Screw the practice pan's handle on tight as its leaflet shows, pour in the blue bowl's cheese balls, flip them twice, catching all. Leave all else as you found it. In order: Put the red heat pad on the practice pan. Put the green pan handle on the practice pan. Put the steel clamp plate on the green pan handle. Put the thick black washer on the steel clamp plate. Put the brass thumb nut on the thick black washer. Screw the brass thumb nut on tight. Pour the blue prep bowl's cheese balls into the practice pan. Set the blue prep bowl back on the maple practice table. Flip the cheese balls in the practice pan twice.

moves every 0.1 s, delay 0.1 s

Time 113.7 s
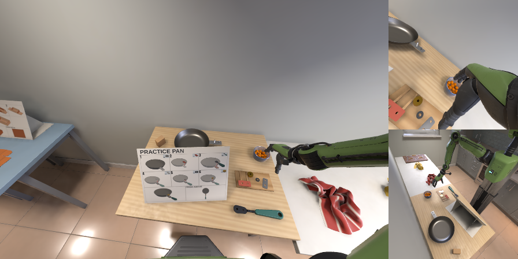C545 R595642335500600500500500600096t515488623i521606624m504606625r487607622e614532274 E500546

hold
R501497501501500500500
R502492502503499501500
R505486504506498501500
R507482506509497502500
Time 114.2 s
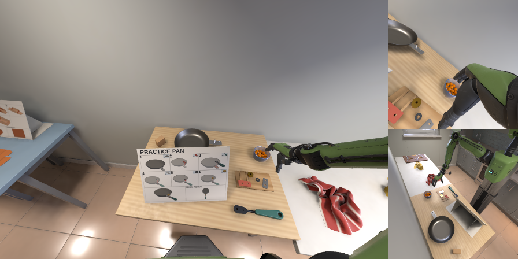C545 R597638336499600506498494600096t515488623i521606624m504606625r487607622e616533269 E500546

R510475509514497502500
R512468514520496503500
R512465518524496502500
R511466521526497501500
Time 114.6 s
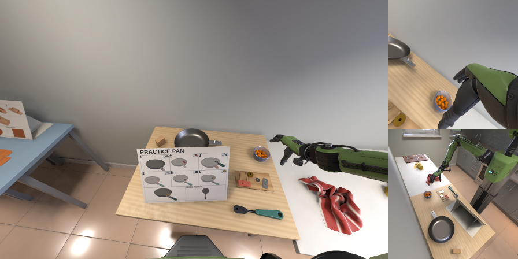C545 R601625344495594534493466594096t515488623i521606624m504606625r487607622e624546249 E500546

R509472521524498500500
R506479520520499499500
R503487514513500499500
R501494507
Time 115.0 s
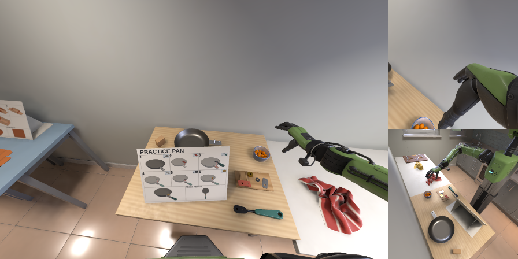C545 R603616351495583555492445583096t515488623i521606624m504606625r487607622e625567237 E500546

hold
R500500500501500500500
hold
hold
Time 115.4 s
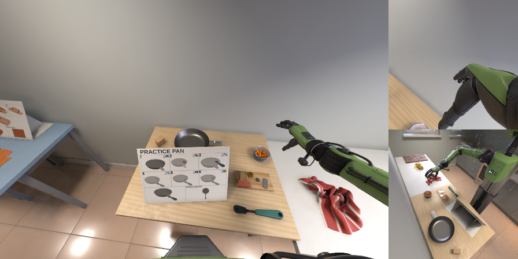C545 R604616352495583556492444582096t515488623i521606624m504606625r487607622e625569237 E500546

hold
R499498500
R499495500e500495500
R500493500e500493500
R500495499e500495500
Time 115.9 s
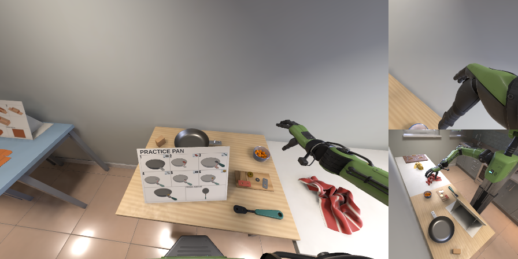C545 R603616352495583556491444582096t515488623i521606624m504606625r487607622e625568237 E500546

hold
hold
hold
hold
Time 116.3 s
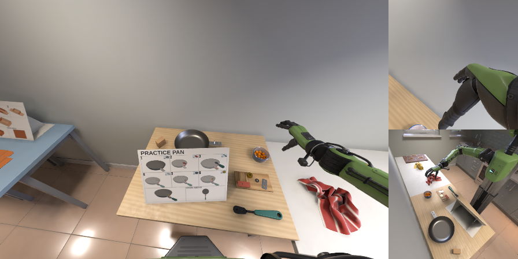C545 R604617351495583556492444582096t515488623i521606624m504606625r487607622e624569236 E500546

hold
B500500503
B500500509
B500500517
B500500524
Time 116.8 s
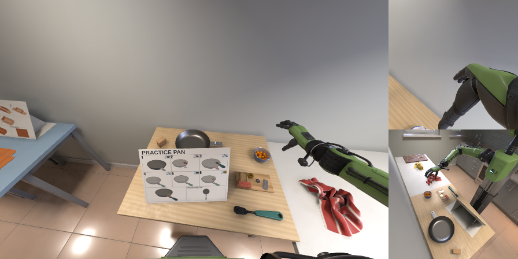C545 R603617352495583556492444582096t515488623i521606624m504606625r487607622e624569237 E500546

R499500501 B500500531
B500500538
B500500545
B500500551
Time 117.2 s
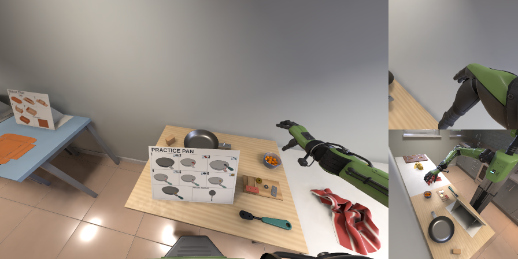C545 R603617352495583556492444582096t515488623i521606624m504606625r487607622e624569237 E500546

R498500500 B500500556
B500500562
B500500567
B500500571
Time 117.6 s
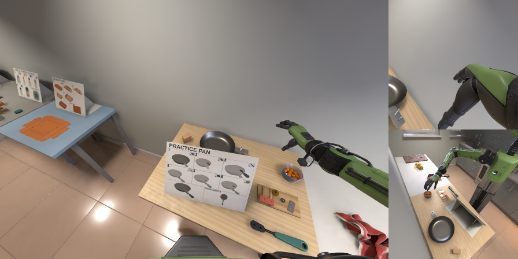C545 R603617351495583556492444582096t515488623i521606624m504606625r487607622e624569237 E500546

B500500575
R499499500 B500500579
B500500583
B500500585
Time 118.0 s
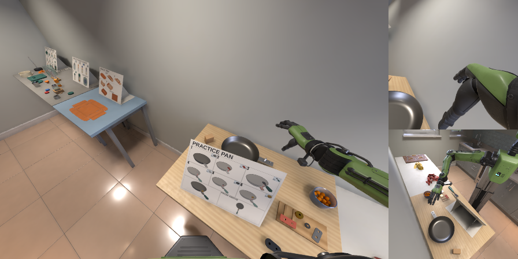C545 R603616351495583556492444582096t515488623i521606624m504606625r487607622e625569233 E500546

B500500587
B500500588
B500500589
B500500588
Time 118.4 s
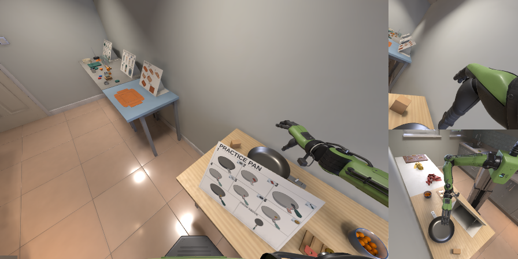C545 R603617351495583556492444582096t515488623i521606624m504606625r487607622e625569232 E500546

B500500588
B500500588
B500500586
B500500583
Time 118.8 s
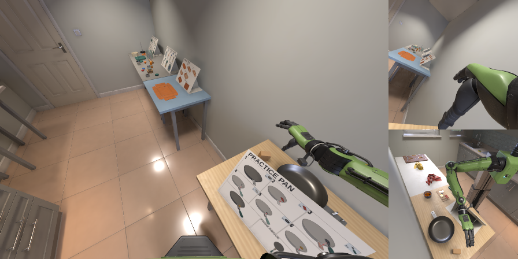C545 R603617351495583556492444582096t515488623i521606624m504606625r487607622e624569236 E500546

B500500580
B500500577
B500500572
B500500567
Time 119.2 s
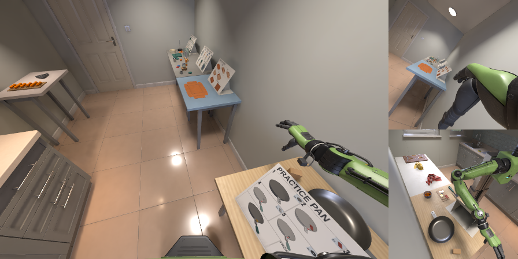C545 R603616351495583556491444582096t515488623i521606624m504606625r487607622e624569236 E500546

R500500500 B500500562
B500500558
B500500552
B500500546
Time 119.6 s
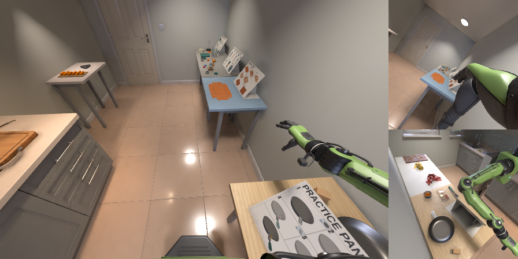C545 R603617351495583556492444582096t515488623i521606624m504606625r487607622e624569236 E500546

B500500539
B500500532
R501500500 B500500525
B500500518
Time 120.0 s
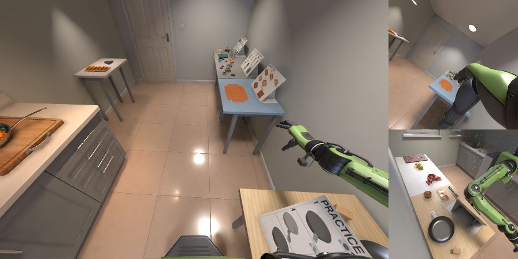C545 R603617351495583556492444582096t515488623i521606624m504606625r487607622e625569236 E500546

B500500511
B498500504
B489500500
B474500499
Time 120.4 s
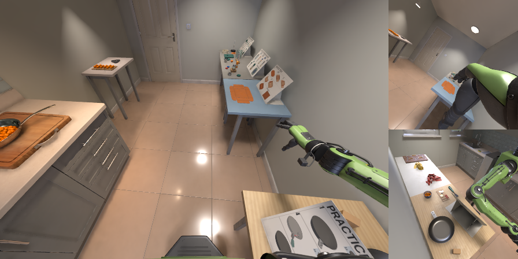C546 R603617351495583556492444583096t515488623i521606624m504606625r487607622e625569235 E500546

B459500499
B448500500
B443500500
B443500500
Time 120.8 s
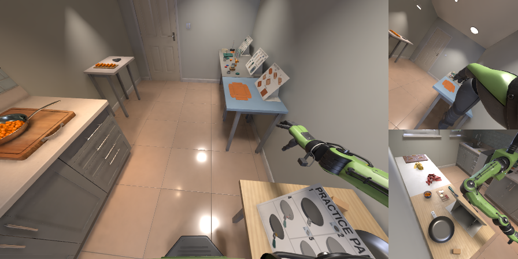C545 R603616352495583556492444582096t515488623i521606624m504606625r487607622e625569240 E500546

B449500500
B460500500
B476500500
B491500499
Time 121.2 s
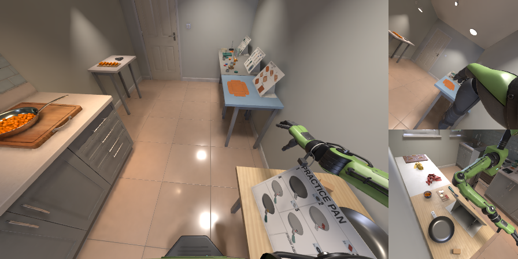C545 R603616352495582556492443582096t515488623i521606624m504606625r487607622e624570239 E500546

B499500494
B501500486
B501500477
R501499497 B501500469
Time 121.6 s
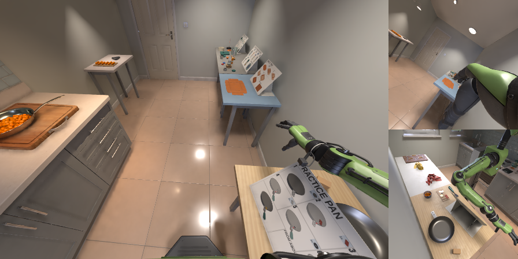C545 R603617351495583556492444582096t515488623i521606624m504606625r487607622e624569237 E500546

R501499497 B500500461
B500500454
R500500501 B500500447
B500500440
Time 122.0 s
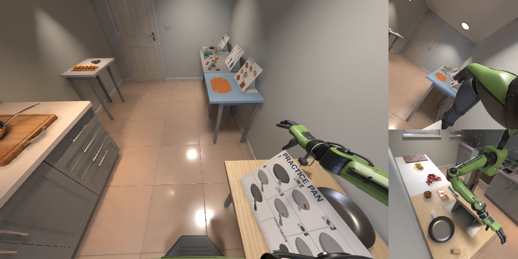C545 R604616352495583556491444582096t515488623i521606624m504606625r487607622e624569239 E500546

R501500499500501500500 B500500434
B500500429
B500500425
B500500421
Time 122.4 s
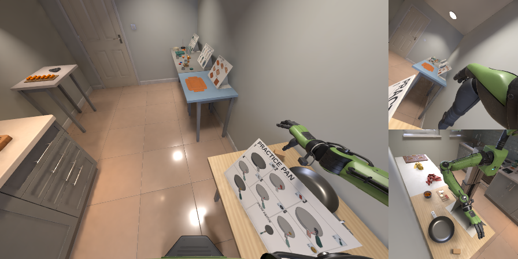C545 R604616352495583556492444583096t515488623i521606624m504606625r487607622e624569240 E500546

B500500418
B500500415
B500500413
B500500412
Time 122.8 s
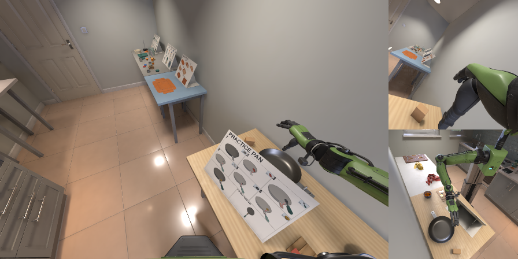C545 R604616352495583556492444583096t515488623i521606624m504606625r487607622e624569237 E500546

B500500413
B500500414
B500500416
B500500418
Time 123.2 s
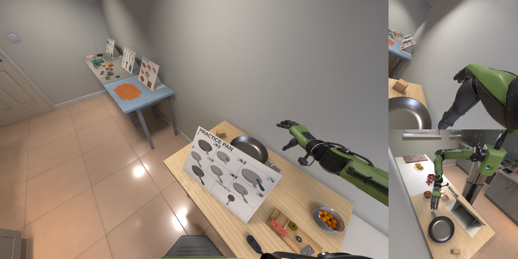C545 R604616352495583556492444583096t515488623i521606624m504606625r487607622e625569237 E500546

B500500422
B500500426
B500500432
B500500437
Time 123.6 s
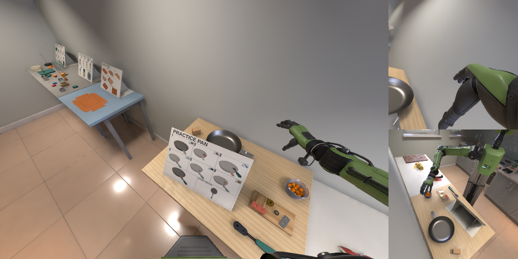C545 R604616352495583556492444582096t515488623i521606624m504606625r487607622e624569237 E500546

B500500443
B500500449
R499499500 B500500457
B500500465
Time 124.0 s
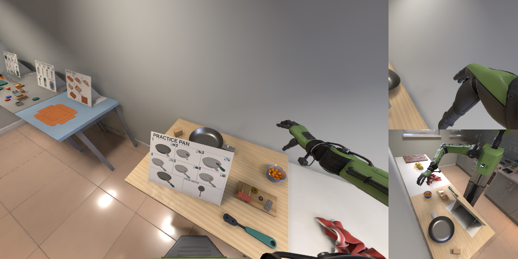C545 R604616352495583556492444582096t515488623i521606624m504606625r487607622e624569238 E500546

B500500473
R499500500 B500500481
B500500489
R498500500500499500500
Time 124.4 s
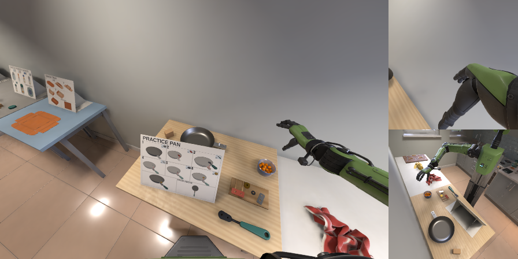C545 R604616352495583556492444583096t515488623i521606624m504606625r487607622e625569237 E500546

hold
hold
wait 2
E499501
E484510
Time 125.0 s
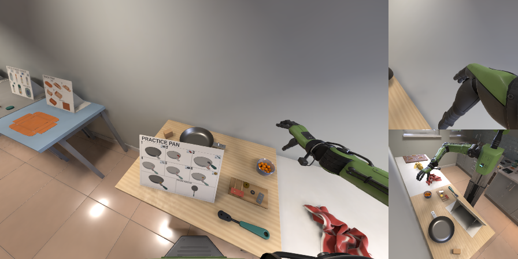C546 R603616352495583556491444582096t515488623i521606624m504606625r487607622e625568237 E500546

E457525
E429541
E416549
E427543
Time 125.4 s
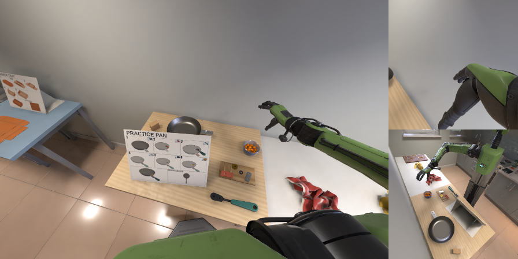C555 R566613378480583552469444577096t515488623i521606624m504606625r487607622e618565273 E484555

hold
hold
hold
hold
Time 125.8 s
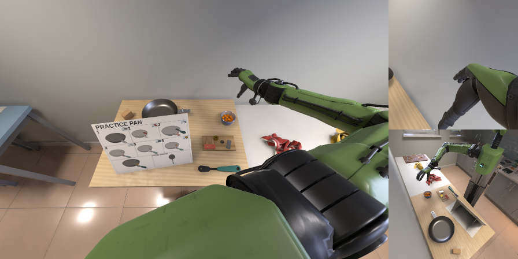C558 R549612385474583550461444573096t515488623i521606624m504606625r487607622e612564287 E478559

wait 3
R500501500
R500507500e500507500
R500516500e500516500
R499523500e500524499
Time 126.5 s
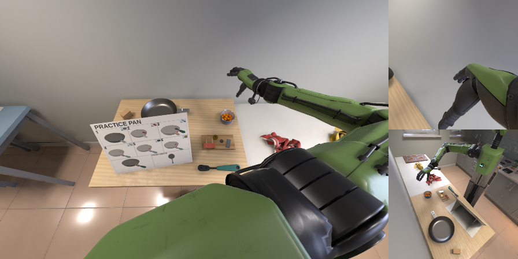C558 R549612385474583550461444573096t515488623i521606624m504606625r487607622e612564287 E478559

R499526501e500528498
R499525501e500527499
R500522500e500521501
R499514500e500512502
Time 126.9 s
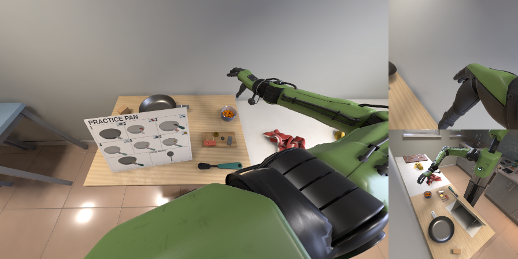C558 R549612385474583550461444573096t515488623i521606624m504606625r487607622e612565287 E478559

hold
hold
hold
hold
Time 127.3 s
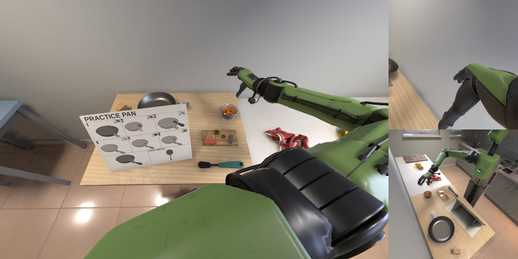C558 R549612385474583550461444573096t515488623i521606624m504606625r487607622e612564287 E478559

hold
hold
Ri498500500m500487500r500495501
R500500500i496500500m500461491r500472499
Ri495500500m501443468r501440477
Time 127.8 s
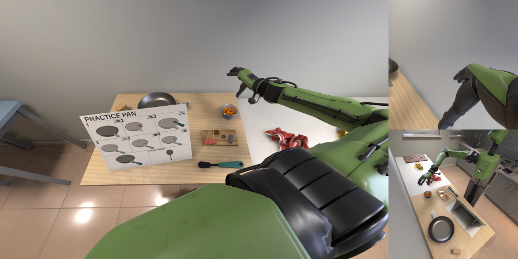C558 R549612385474583550461444573095t515488623i519606624m504590625r487598623e612564287 E478559

Rm502453453r502441452
Ri498500500m502476459r505465447
hold
Rr500499490
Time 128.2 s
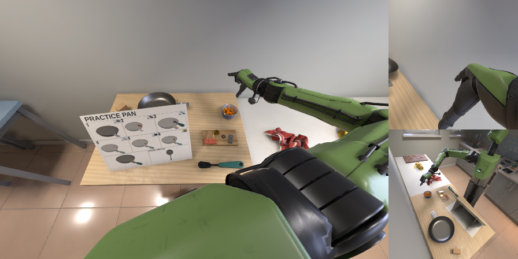C558 R549612385474583550461444573071t515488623i516605624m506544576r490540569e612564287 E478559

Rr500500497
R499501499t500506501i499494501
R496504495500501500500t500512501i500489501
R492509491499503500500t500513501i500488501
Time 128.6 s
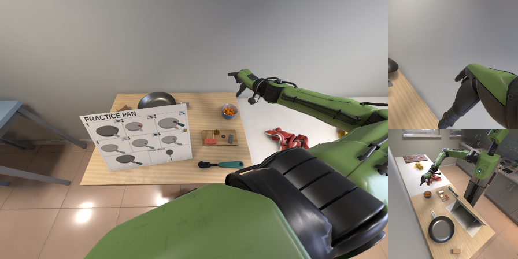C558 R548612385474583550461444573062t515494624i515599625m506543574r490540566e612565287 E478559

R489513486499504500500t500511498i500487494
R486517480498506501500t500511492i500487487
R482522471497508501500t501513484i501487483
R479526464495509501500t500510485i501490488
